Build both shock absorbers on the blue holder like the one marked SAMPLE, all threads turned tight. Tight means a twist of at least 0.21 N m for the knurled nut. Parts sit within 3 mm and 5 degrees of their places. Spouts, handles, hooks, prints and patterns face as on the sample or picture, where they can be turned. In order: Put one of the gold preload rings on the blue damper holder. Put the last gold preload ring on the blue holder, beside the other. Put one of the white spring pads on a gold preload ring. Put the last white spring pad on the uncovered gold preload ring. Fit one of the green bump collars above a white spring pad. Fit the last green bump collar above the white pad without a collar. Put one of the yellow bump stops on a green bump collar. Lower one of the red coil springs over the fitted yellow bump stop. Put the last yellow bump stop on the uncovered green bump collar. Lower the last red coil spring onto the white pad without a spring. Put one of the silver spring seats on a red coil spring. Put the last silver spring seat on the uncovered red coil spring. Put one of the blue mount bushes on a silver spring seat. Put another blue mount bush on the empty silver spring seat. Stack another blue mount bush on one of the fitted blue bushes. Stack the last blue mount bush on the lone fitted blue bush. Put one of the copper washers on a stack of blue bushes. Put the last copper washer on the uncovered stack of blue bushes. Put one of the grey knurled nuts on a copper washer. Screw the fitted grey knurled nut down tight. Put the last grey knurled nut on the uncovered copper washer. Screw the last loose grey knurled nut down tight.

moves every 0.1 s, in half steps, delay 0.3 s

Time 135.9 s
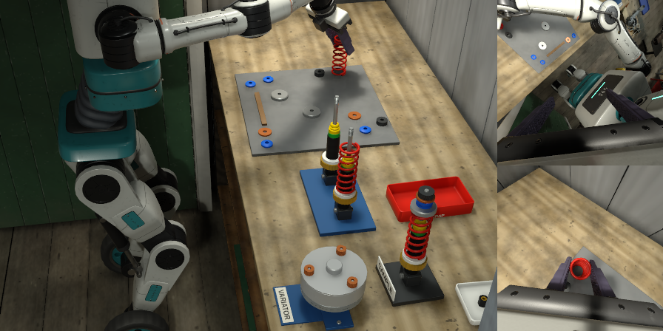C538 R571756716539587531562500421043e502688634 L470664697478591464463458417128e441637771

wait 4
R500488500
R500474496500502500500
R499456478500506500500
R493444456500508500500
R492442432500512500500
R490444414500516500500
R488446406500518502500
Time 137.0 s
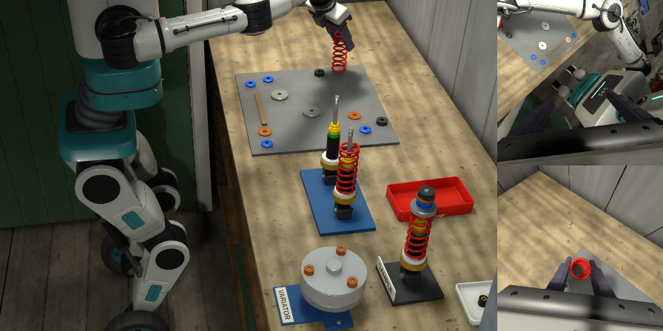C538 R570751715540587530560500420043e503685631 L470664697478591464463458417128e441637771

R488444404500520502500
R488446406500520502500
R488446406500520502500e484454426
R486446404498520502500
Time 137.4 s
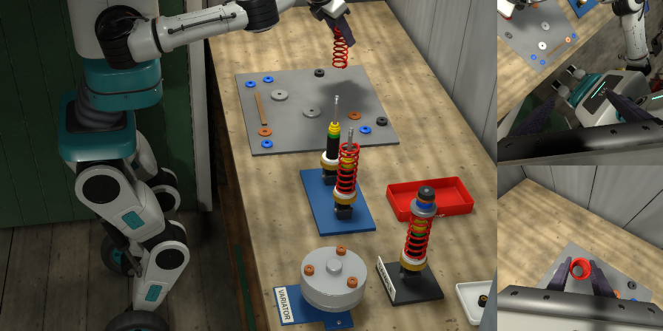C538 R568739698544586526551500414043e505674613 L470664697478591464463458417128e441637771

R486444404498518500500
R488446404500518500500
R488446404500520502500
R488444406500520502500
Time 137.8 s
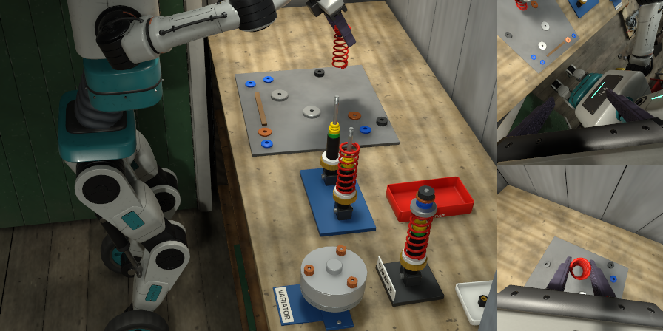C538 R566727677546586519538500407043e502664596 L470664697478591464463458417128e441637771

R488444406500520500500
R486444404498520500500
R486446404498520502500e461480447
R488446406500518502500e461482451
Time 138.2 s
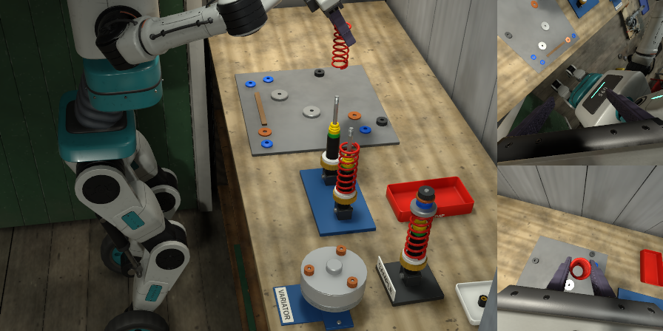C538 R563715657549586513524501403043e496659581 L470664697478591464463458417128e441637771

R488444406500518500500
R486444406500520500500
R486446406498520500500
R488448406498518502500
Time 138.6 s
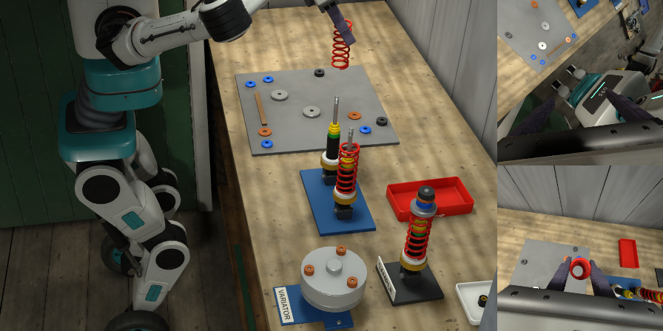C538 R560704636550587506510501401043e488655569 L470664697478591464463458417128e441637771

R488450404500518502500
R486458402500516500500
R484468402498514500500e461508461
R486482410498510500500e465512463
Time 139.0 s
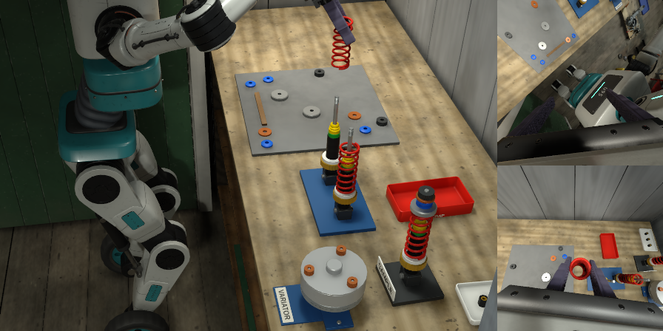C538 R558692615550587498496500400043e480655559 L470664697478591464463458417128e441637771

R490496424500508500500e471520465
R493528446e479528469
R497558468e483534472
R498578486
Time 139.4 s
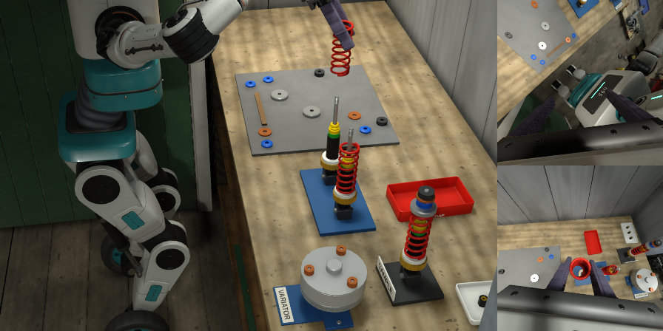C538 R554685594549587494486500401043e472657551 L470664697478591464463458417128e441637771

R498582496
R498574500
R500556502
R500538502
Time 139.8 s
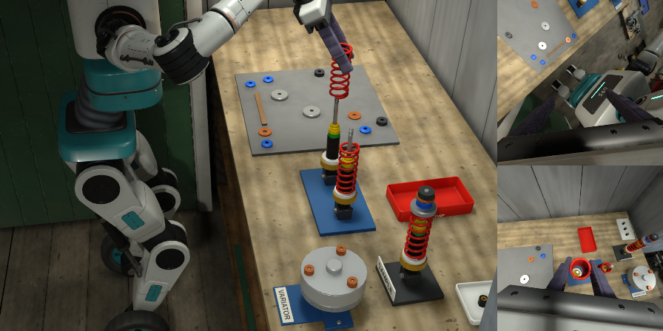C538 R554693586549587493484500401043e468664544 L470664697478591464463458417128e441637771

R498522500
R498510500
hold
hold
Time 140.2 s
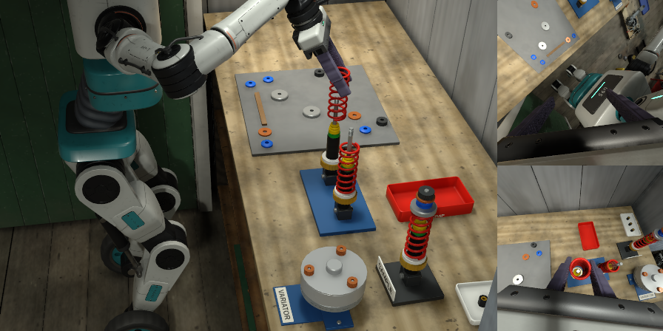C538 R554709586549587493485500401043e467670542 L470664697478591464463458417128e441637771

hold
hold
R500506500
R500514500498502500500
R500520500
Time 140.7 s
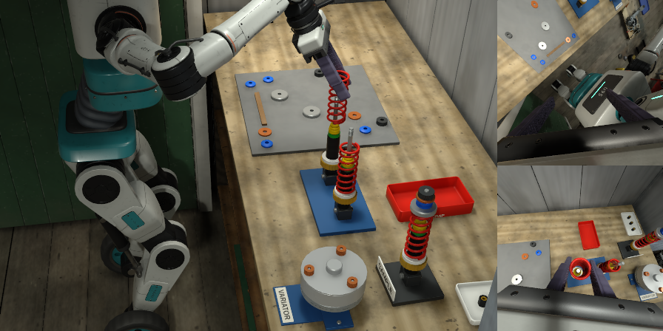C538 R553710586549587493484500401043e467671541 L470664697478591464463458417128e441637771

R500520502
R498524500
R498530500
R500530500
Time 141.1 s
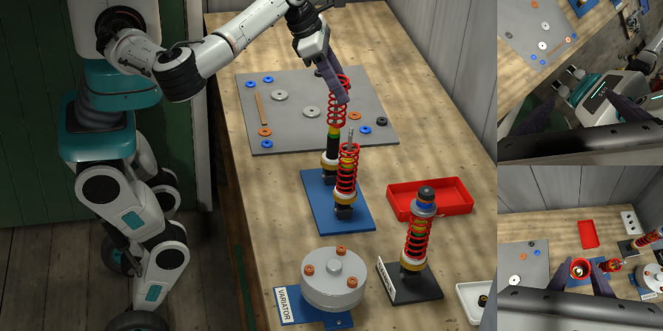C538 R553713586549587491484499401043e467671541 L470664697478591464463458417128e441637771

R500526500
R500526500
R500530500
R498544500e496508496
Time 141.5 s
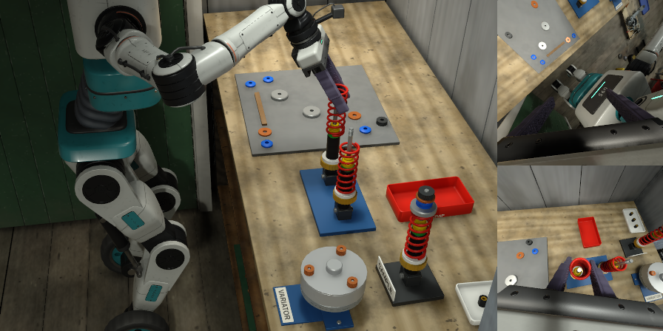C538 R553720586549587491484500401043e467673541 L470664697478591464463458417128e441637771

R500552500e494510494
R500546500e498512496
R500540500e498510496
R500528500e500508498
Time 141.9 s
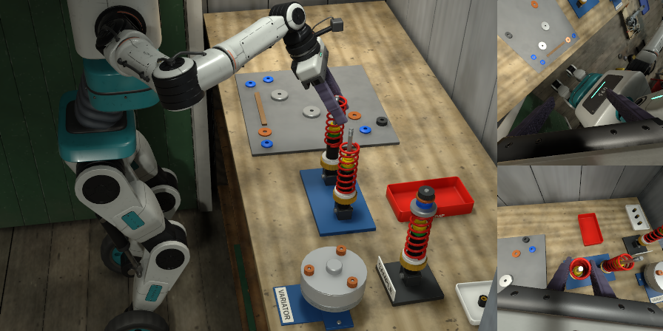C538 R553728586549587491484499401043e467675540 L470664697478591464463458417128e441637771

R500518498e498504498
R500508500
hold
hold
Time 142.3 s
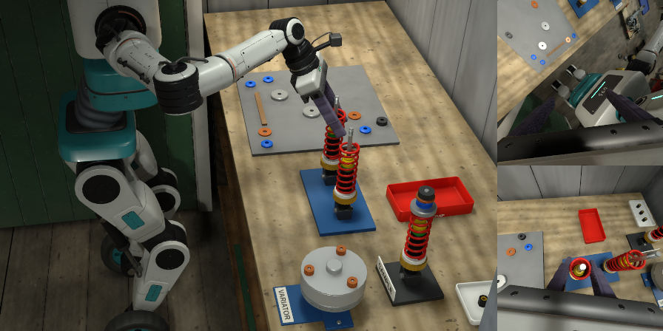C538 R553736586549587492484500401043e466678539 L470664697478591464463458417128e441637771

hold
R500502500500500500518
hold
hold
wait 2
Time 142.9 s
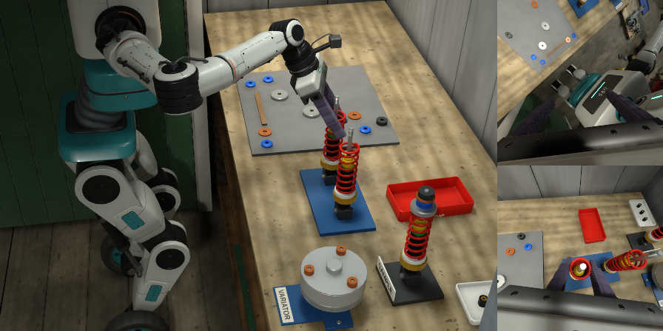C538 R553736586549587491484500401043e466678539 L470664697478591464463458417128e441637771

hold
R488498502
R472496503
R448492511
R428490518500498500505
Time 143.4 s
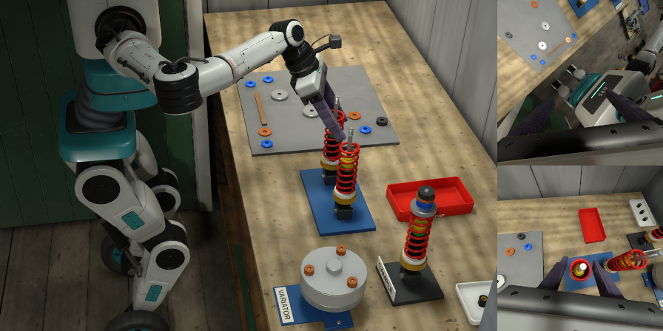C538 R553737586549587491484500401061e466678539 L470664697478591464463458417128e441637771

R429496534500494504500
R445508555500490508500
R474522577500484510500
R498534592498478514500e567460544
